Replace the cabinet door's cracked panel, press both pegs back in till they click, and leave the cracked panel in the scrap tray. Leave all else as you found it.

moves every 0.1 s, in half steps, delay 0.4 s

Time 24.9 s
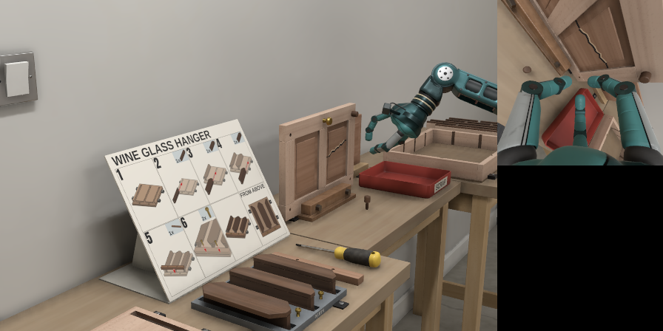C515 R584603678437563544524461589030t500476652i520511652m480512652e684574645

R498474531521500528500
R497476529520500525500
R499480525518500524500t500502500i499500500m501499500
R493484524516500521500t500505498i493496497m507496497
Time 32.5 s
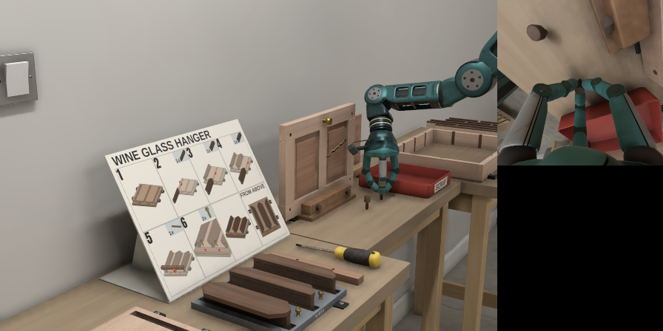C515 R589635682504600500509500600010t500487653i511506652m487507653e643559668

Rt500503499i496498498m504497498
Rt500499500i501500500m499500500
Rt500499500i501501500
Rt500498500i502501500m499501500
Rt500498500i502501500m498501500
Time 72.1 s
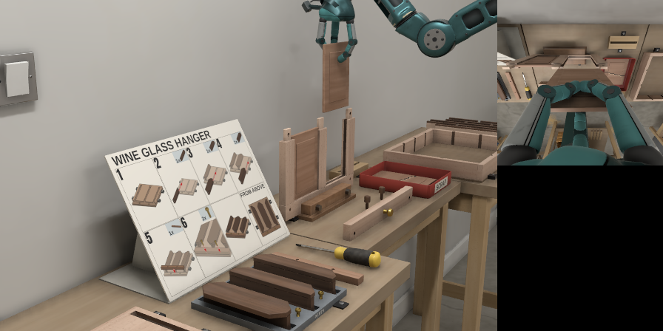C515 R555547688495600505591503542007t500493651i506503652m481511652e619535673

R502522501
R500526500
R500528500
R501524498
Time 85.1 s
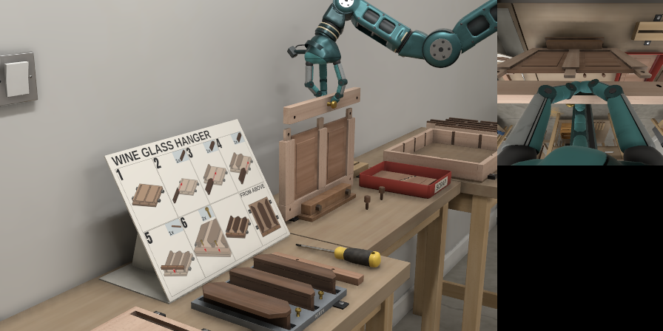C515 R548573676504600497591497542010t500495651i506503650m476514653e619539666

R500500500
hold
hold
hold
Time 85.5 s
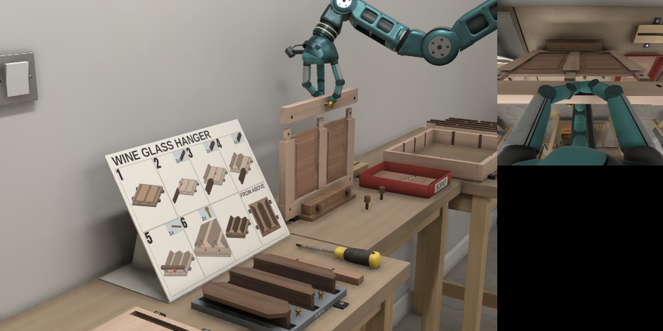C515 R547573676504600497591498542010t500495651i506503650m476514653e619539666

hold
R498502499498498499500
R497506498
R497510498498500499500
R497512498498500499500
R498512499
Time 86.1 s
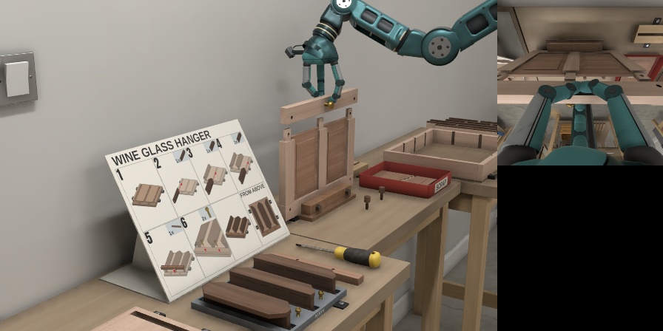C515 R547573676504600497591497542010t500495651i506503650m476514653e619539666

R500512500
R503514499
R500512500
R500506500
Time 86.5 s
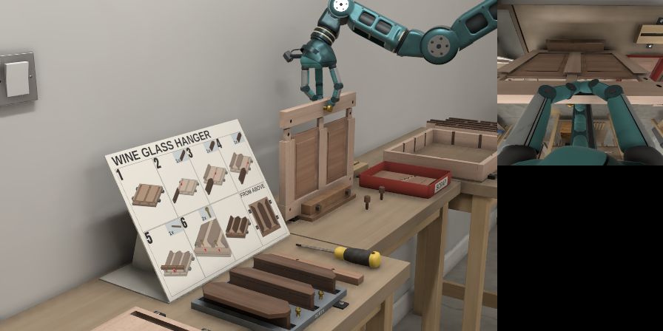C515 R546576676505600496590497543010t500495651i506503650m476514653e618538666

hold
hold
hold
R500504500
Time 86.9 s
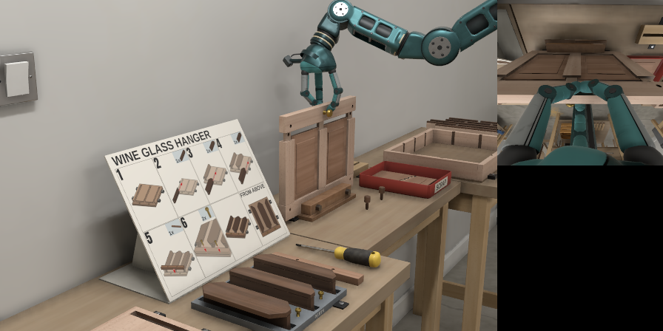C515 R546579676505600496590497543010t500495651i506503650m476514653e619539666

R500512500
R503516499
R501518498
R500516500
R500512500
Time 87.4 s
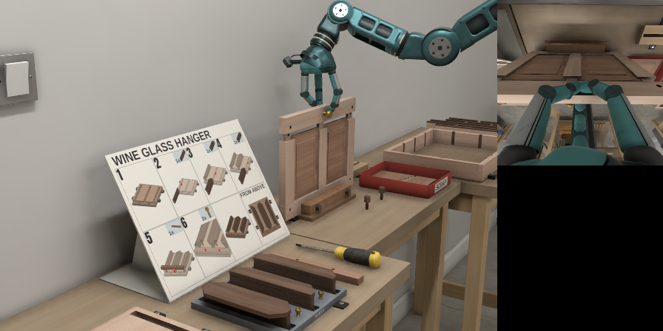C515 R545579676505600496590497543010t500495651i506503650m476514653e619539666

hold
hold
hold
R502502501t500520485i475485478m535480477
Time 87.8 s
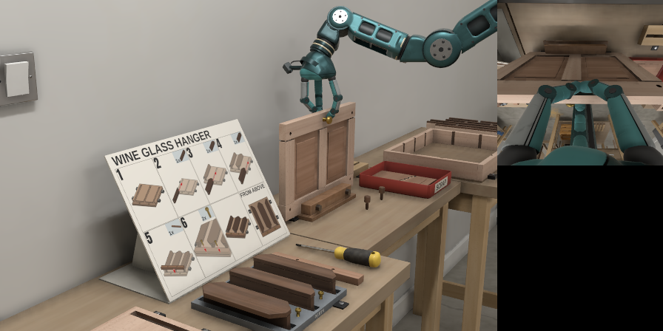C515 R546583676505600496590497543010t500495651i506503650m476514653e620540666

Rt500503494i492495492m521488489
Rt500482501i513508501m504498498
Rt500475502i521512503m497502500
R500500500t500475503i524514504m496502500
R497500501500500500500t500486501m496503500
Rt500496500i506503501
Rt500501500m499500500
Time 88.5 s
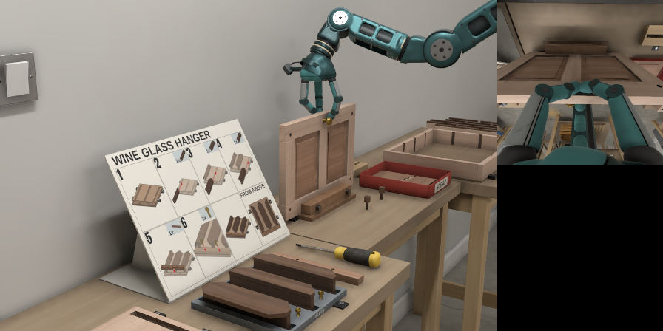C515 R546584676505600496590497543013t500491649i507504648m476514652e620540666

Ri498499500
R503498499i498499500
hold
hold
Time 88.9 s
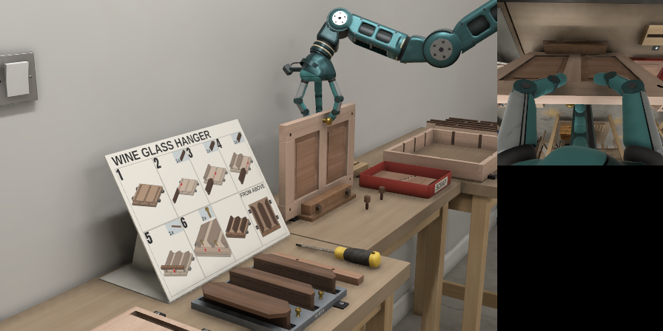C515 R545584676505600496590497543049t500467652i529517652m472516652e620540666

hold
R500490500
R500476500
R501462498
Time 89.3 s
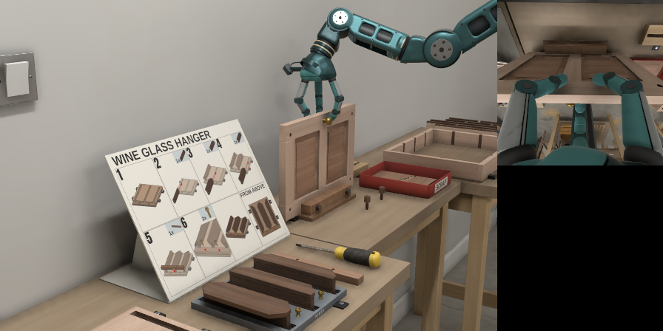C515 R546584676505600496590497543047t500469652i527516652m472516652e620540666

R504456498500498500500
R509464496502494501500
R516478493503488502500
R527494485506482506500
R534502481508476509500
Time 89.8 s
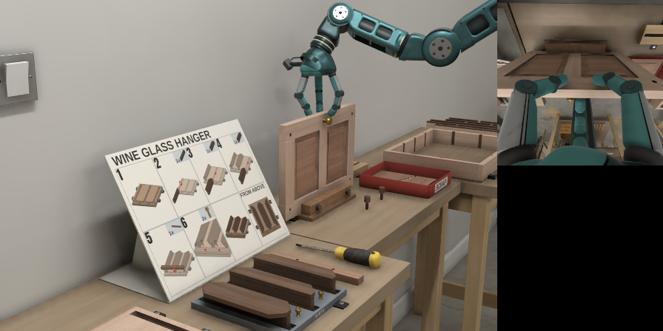C515 R546579676505600496590497543047t500469652i527516652m472516652e619539666

R542506476510470510500
R547506474510466510500
R549508475510466510500
R549510475511466509500t500502500i498499500m502499500
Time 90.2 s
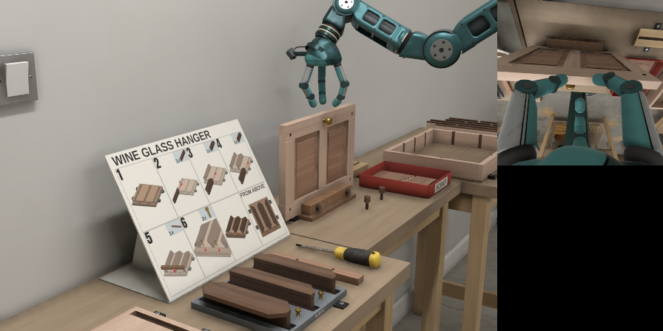C515 R549574674503600499586498550047t500469652i527516652m472516652e621541665

R545516478509466508500t500504500i496497500m504498500
R542524480506466506500t500504500
R536542486504466500500t500504500i496497500m504498500
R531560490503464495500t500504500i496497500m504498500
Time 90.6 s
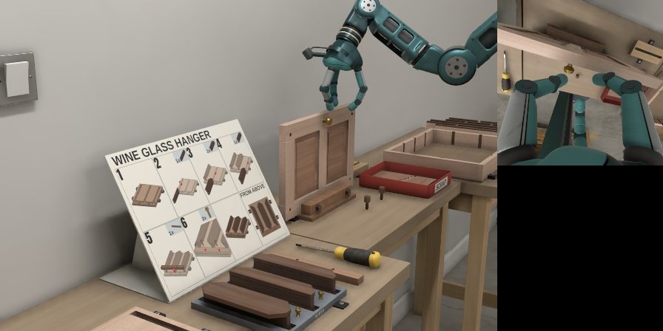C515 R559575669493600506572501569047t500469652i527516652m472516652e629551661

R529570494501464494500t500504500i496498500m504498500
R528572495501464494500t500501500i499499500m501499500
R528572495502464492500t500508497i490494495m510494495
R526572494501466491500t500501500i499500500m502499500
